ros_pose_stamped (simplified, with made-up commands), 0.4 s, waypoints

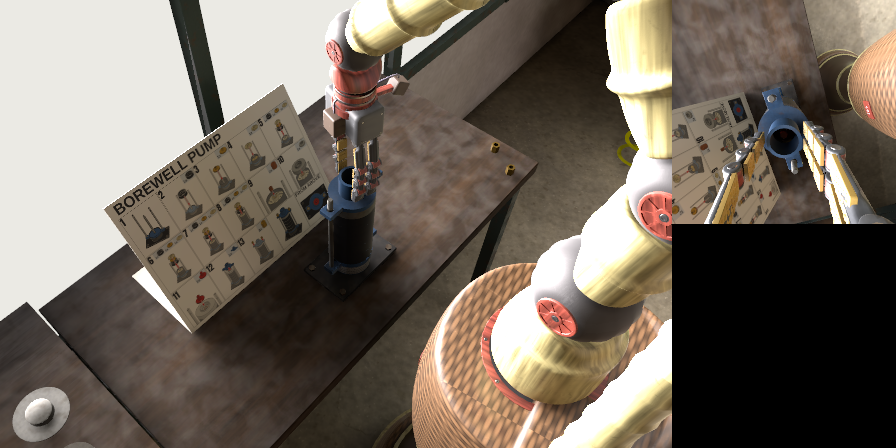R 435 -112 271, 0 0 -100, -92 40 0, 57. Base. Camera 82 470 1060, 33 -49 -81, -84 -55 -1
pose: {position: {x: 0.4353, y: -0.1118, z: 0.2712}, orientation: {x: -0.549, y: 0.836, z: 0.002, w: 0.001}}
gripper: {position: 0.0565}
base: {forward: 0.0000, left: 0.0000, turn_left: 0.000}

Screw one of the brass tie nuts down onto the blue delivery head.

pose: {position: {x: 0.4306, y: -0.1204, z: 0.3152}, orientation: {x: -0.549, y: 0.836, z: 0.002, w: 0.001}}
